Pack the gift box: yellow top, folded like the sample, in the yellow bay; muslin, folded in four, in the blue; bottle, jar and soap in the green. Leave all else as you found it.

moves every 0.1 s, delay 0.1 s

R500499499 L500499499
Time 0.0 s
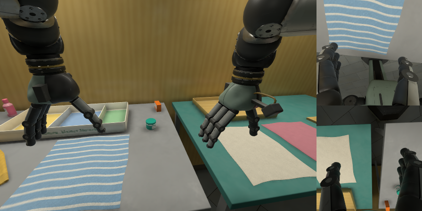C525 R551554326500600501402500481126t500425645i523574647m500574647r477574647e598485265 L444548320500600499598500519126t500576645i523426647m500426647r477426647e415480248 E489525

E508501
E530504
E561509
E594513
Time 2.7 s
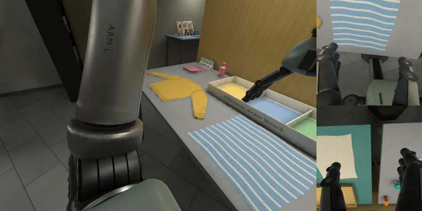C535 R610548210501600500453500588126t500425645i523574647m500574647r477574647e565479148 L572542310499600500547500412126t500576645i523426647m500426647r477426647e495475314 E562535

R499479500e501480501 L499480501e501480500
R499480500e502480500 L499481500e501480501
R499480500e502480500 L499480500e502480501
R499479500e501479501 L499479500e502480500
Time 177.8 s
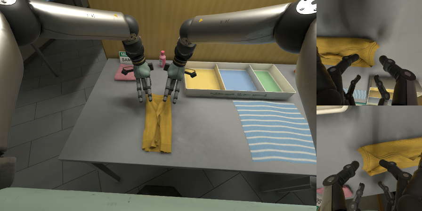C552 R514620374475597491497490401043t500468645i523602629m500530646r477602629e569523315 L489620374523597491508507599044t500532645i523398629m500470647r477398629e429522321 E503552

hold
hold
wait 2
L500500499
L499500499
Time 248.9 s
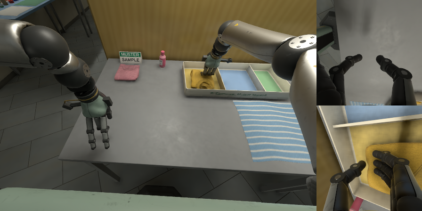C552 R574623419501592539495539408016t500483645i523516647m500517648r477518648e582540317 L452608317507600499498501600030t500525645i523398629m500477646r477397629e382512290 E503552

R495490497i500499499m500500499
R492492498m500498499r500498499
R489495498r500497498
R486497498
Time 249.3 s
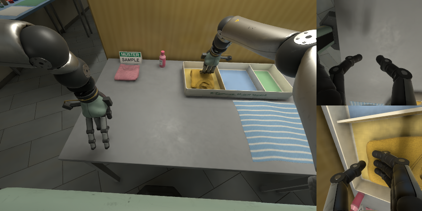C552 R571620419501592539495539408015t500484645i523515646m500516647r477517647e581538317 L452608317507600499498501600030t500525645i523398629m500477646r477397629e382512291 E503552

R484498499
R484498499r500499500
R483499499
R485501499
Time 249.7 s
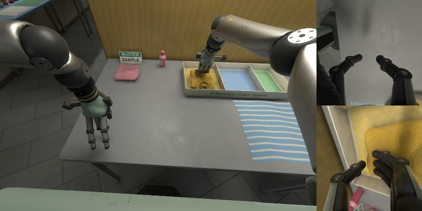C552 R564620419501592539495539408015t500484645i523515646m500516647r477515646e577538318 L452608317507600499498501600030t500525645i523398629m500477646r477397629e382512291 E503552

R488502499
R491505499
R494507498
R497508498
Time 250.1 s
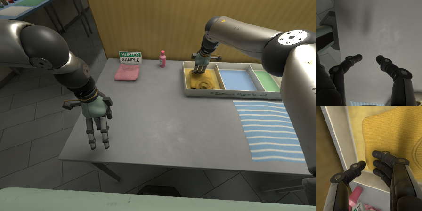C552 R559622419501592539495539408015t500484645i523515646m500516647r477515646e574540319 L452608316507600499498501600030t500525645i523398629m500477646r477397629e382512291 E503552

R499509499
R500509499
R499508498i500500501m500499500
R499505498
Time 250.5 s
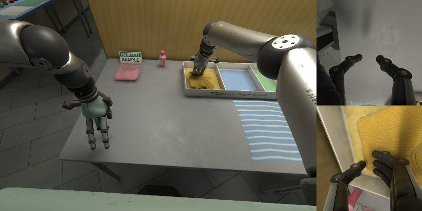C552 R559626420501592539495539408013t500484645i523514646m500515646r477515646e573542319 L452608317507600499498501600030t500525645i523398629m500477646r477397629e382512291 E503552

Ri500501501
Ri500502501
Ri500503501
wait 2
Ri500503501m500502500r500501501
Ri500504501
Rm500502501
hold
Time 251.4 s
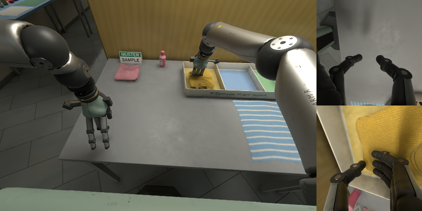C552 R559626420501592539495539408013t500484645i523514646m500514646r477515647e573542319 L452608317507600499498501600030t500525645i523398629m500477646r477397629e382512291 E503552

R501503498
Ri500504502r500501500
R500503499m500502501
R500503499r500502500
hold
Rr500502501
R500504498
Ri500504502
hold
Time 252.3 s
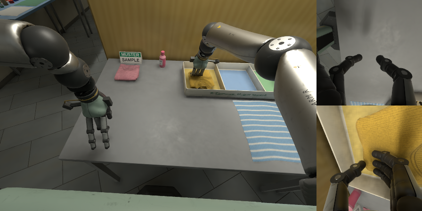C552 R559626420501592539495539408013t500484645i523514647m500515647r477515647e573543320 L452608317507600499498501600030t500525645i523398629m500477646r477397629e382512291 E503552

hold
Ri500505501m500503501
R501504499
hold
Rr500501500
Ri500505502
hold
hold
hold
hold
R500504498
hold
Rr500501501
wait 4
R501495497
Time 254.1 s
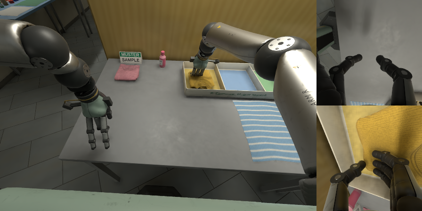C552 R559626420501592539495539408014t500484645i523515646m500515647r477515647e572543320 L452608317507600499498501600030t500525645i523398629m500477646r477397629e382512291 E503552

R501490495
R501487493
R502483491499500500500i500502501r500500499
R503478488497500500500m500499499
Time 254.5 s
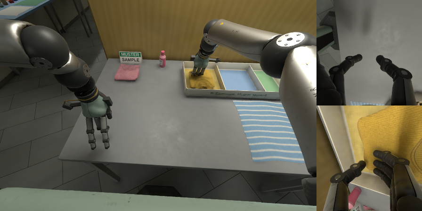C552 R559622418501592539495539408015t500484645i523518648m500517647r477516647e576538318 L452608316507600499498501600030t500525645i523398629m500477646r477397629e382512290 E503552

R503477486495500501500i500497499
R505477483493500501500
R506479480491500500500i500497498m500499500
R506480479491501500500i500498499
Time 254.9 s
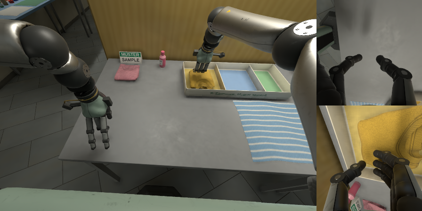C552 R560613412500595531495531405014t500484645i523517647m500516646r477515646e577532317 L452608317507600499498501600030t500525645i523398629m500477646r477397629e382512291 E503552

R505480481492500500500
R505483482492500500500
R505486484493500500500
R504487486494500500500
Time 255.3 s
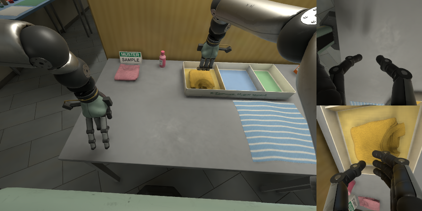C552 R562605404500598519495519402014t500484645i523515647m500515647r477515646e574527316 L452608317507600499498501600030t500525645i523398629m500477646r477397629e382512291 E503552

R503489488495500500500
R502494492
R502498495
hold
